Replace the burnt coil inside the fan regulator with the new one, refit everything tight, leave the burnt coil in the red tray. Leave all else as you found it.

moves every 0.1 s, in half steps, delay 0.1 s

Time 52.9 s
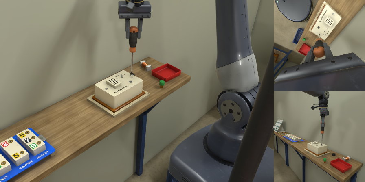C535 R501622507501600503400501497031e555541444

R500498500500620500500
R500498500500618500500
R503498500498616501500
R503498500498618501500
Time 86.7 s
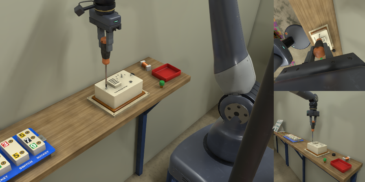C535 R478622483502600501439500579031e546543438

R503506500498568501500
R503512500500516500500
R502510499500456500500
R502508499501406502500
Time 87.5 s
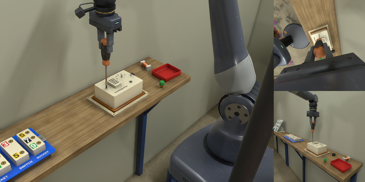C535 R478624482501600501428500569031e547543437

R503506500500376500500
R503506500500378500500
R503506500502380499500
R503506500503380500500
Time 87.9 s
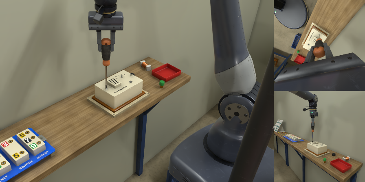C535 R478623482500600502403500477031e548542437

R504506502500378500500
R504506502500380500500
R503506500502380499500
R503506500503380500500
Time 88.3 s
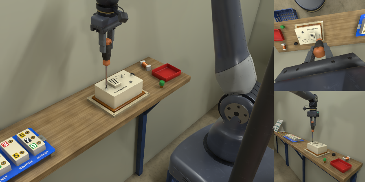C535 R479623483498600501446500416031e548542437

R503506500502378499500
R501506502502376499500
R501506502502378499500
R501506502503380500500
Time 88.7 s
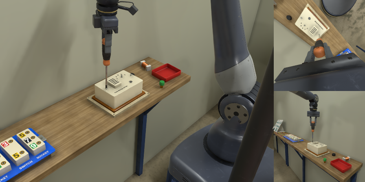C535 R479623483498600499542500409031e548542438

R501506502503378500500
R501506502503378500500
R501506502502378499500
R501506502502388499500
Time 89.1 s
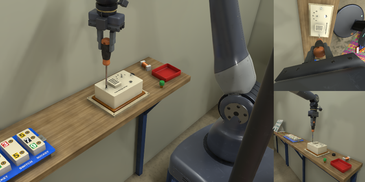C535 R479623483499600498597500475031e547543438

R501506502503428500500
R503506500501470502500
hold
R500506500502498499500
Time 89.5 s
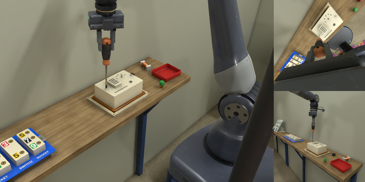C535 R479623483500600498596501528031e547543439

hold
hold
R503498500
R503490500500506500500
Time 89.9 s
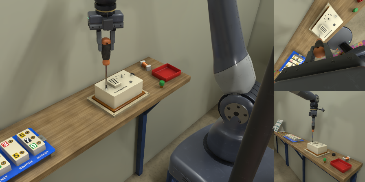C535 R478623483501600498596500528031e546543439

R503488500500548500500
R504492499500594500500
R504498499500614500500
R504498499498616501500
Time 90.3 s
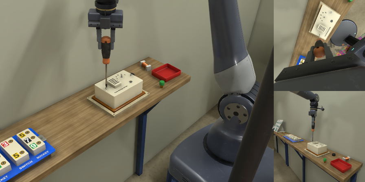C535 R479622483500600498600500493031e547543438

R504498499498618501500
R504498499497620500500
R502498499497620500500
R502498499499620498500
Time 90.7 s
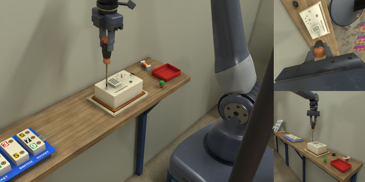C535 R479622483498600499567501426031e548542438

R502498499500620500500
R502500499500618500500
R503498498498620501500
R502498499498620501500
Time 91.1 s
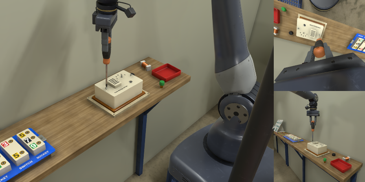C535 R479622483498600501474501403031e549542437

R502498499498618501500
R500500497497620500500
R502498499497620500500
R500498500500618500500
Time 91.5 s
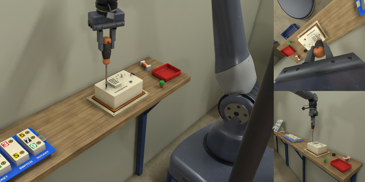C535 R479622482499600502413500450031e548542437

R500498500500616500500
R501498502498620501500
R501498502498618501500
R501500502497620500500
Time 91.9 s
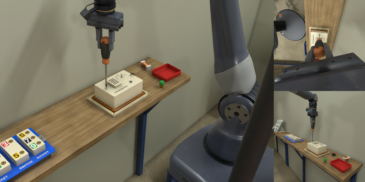C535 R478622482501600502411500545031e547542437

R503500500499618498500
R503500500500610500500
R503506500500568500500
R503512500500516500500
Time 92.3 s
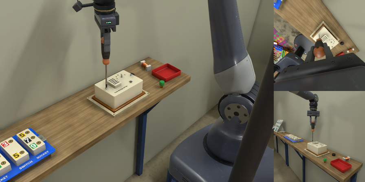C535 R478622483502600500468500595031e546543438

R503510500501456502500
R502508499500406500500
R502506499502384499500
R502506499502380499500
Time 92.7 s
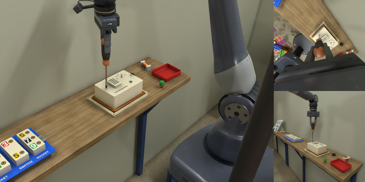C535 R478623482502600501465500594031e546543438

R504506499501380502500
R504506499500378500500
R503506500500378500500
R503506500502378499500
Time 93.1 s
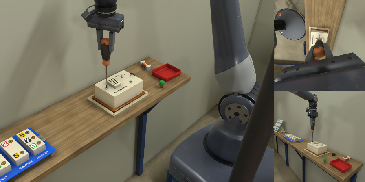C535 R478623482500600502405500533031e547542437

R503506500502380499500
R503506500500378500500
R504506502500380500500
R504506502503380500500
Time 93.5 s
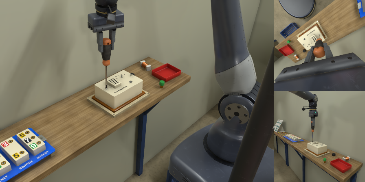C535 R478623482499600502415500447031e548542437

R503506500503378500500
R503506500502378499500
R502506503502380499500
R502506503502380499500
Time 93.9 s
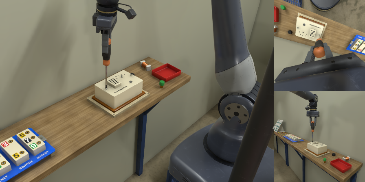C535 R479623482497600500499500400031e548542437

R501506502503378500500
R501506502503378500500
R501506502503378500500
R501504502503378500500
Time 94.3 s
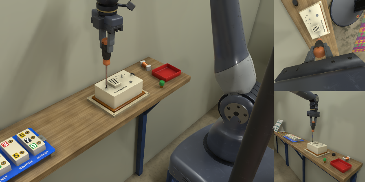C535 R479623483498600498576500436031e548542438

R500504500503380500500
R500504500502386499500
R500504500502428499500
R503504500500472500500
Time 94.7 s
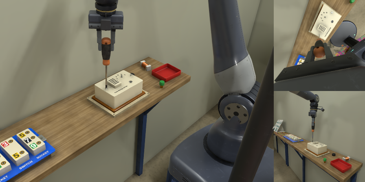C535 R478623483500600498599500517031e547543439

hold
hold
R502488499500500500500
R500472497502504499500
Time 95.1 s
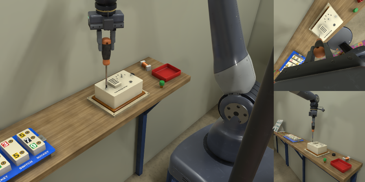C535 R478623483500600498596500528031e546543439

R495468494503520500500
R490478487503536500500
R485494481503556500500
R480506478506570501500
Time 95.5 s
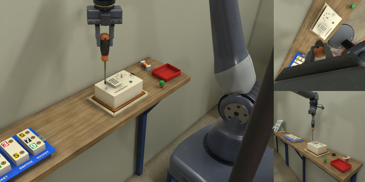C535 R477619482500600499598500518031e547542437

R477512474506580501500
R476514473504582499500
R476514473505582496500
R477514474505582496500
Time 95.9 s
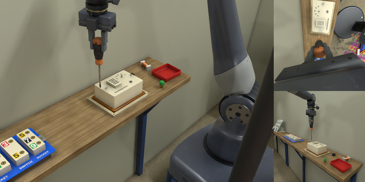C535 R472621476501600503591500458031e544543435

R479516473503582495500
R478514472502582496500
R478514472502584496500
R479514470501584494500
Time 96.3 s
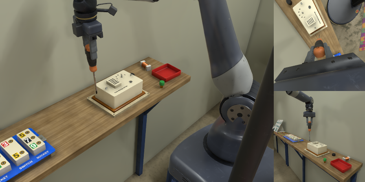C535 R466624471507600504551500414031e538546435

R478516469499584493500
R477514470499582493500
R477514470498582494500
R478514469498582494500
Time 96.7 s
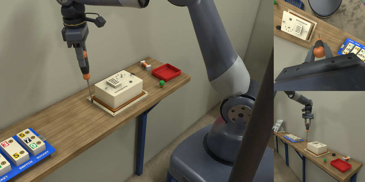C535 R462627465513599500498500400031e530551435

R478514469498584494500
R477512470496582495500
R477512470495582497500
R474514470492584496500
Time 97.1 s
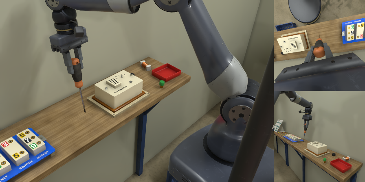C535 R456631458514598490441500419031e525554436

R473514468493584498500
R473514468493582498500
R473514468493582498500
R473514473493580501500
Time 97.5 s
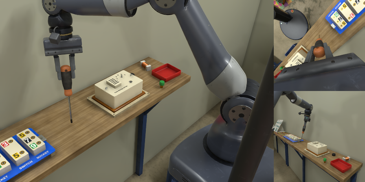C535 R449635451505597478403500476031e523556436

R476516476494572502500
R480522480494560502500
R487526487496536501500
R496528495497516500500
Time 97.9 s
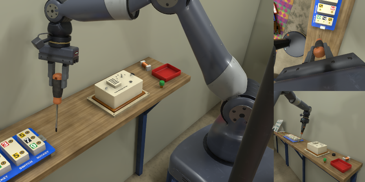C535 R443639445492596474404500529031e524555435

R500522500500506500500
R503512500
R504504499
R503500500500500500500
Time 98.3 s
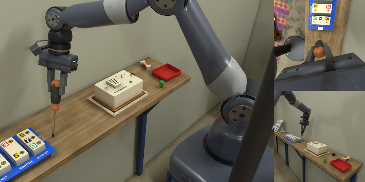C535 R442644445490596474407500536031e523556435

hold
hold
R507500509502500499508
R510504520504500499500
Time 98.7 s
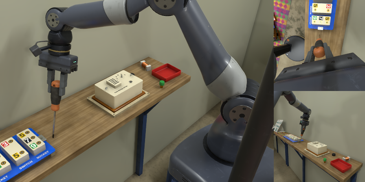C535 R442645445490596474407500536031e523556435

R512510529504500499500
R516516536506500498508
R520528545512500496500
R522538551513500495508
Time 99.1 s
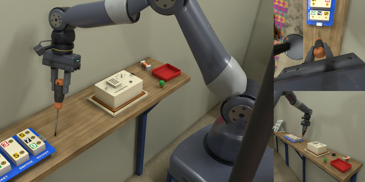C535 R444646449491597476407500536032e523557437

R522546554513500495500
R522548554515500496500
R521554550515500496500
R519558544515500496500
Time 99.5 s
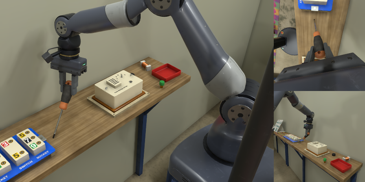C535 R448656462495599486407500536032e521559441

R518564539515500493500
R513564533513502495500
R511562524512502496500
R509556518509500498500
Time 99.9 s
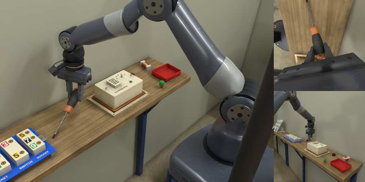C535 R452670470499600496407500536032e517564444

R507548512
R505536506
R502522503
R503516500502500499516
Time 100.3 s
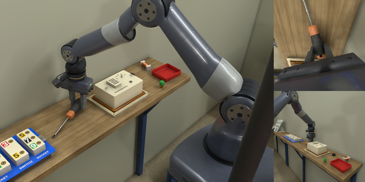C535 R453680473500600500407500536032e514569446

R503508500
hold
hold
hold
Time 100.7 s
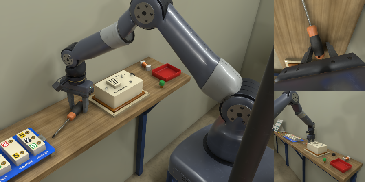C535 R453683473501600500407500536048e513570446

hold
hold
R503480500
R503460500498500501503
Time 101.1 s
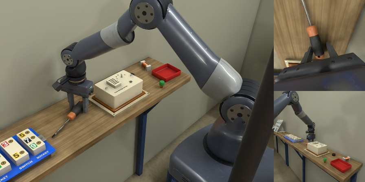C535 R453683473501600500407500536048e513570446

R506442501498496501500
R512438506500490500500
R530436515501472502500
R548436526501454502500
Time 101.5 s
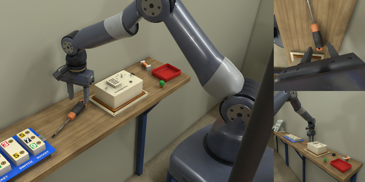C535 R454672473500600500406500533051e517565445

R563440535500436500500
R571448541502426499500
R573462542502422499500
R573472542502422499500
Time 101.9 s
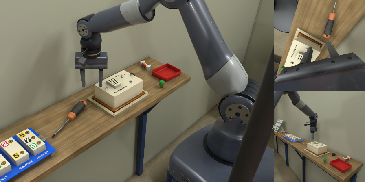C535 R466660480500600500401500490051e528555445

R568482538500426500500
R561490536500434500500
R548494529502450499500
R532496518502466499500
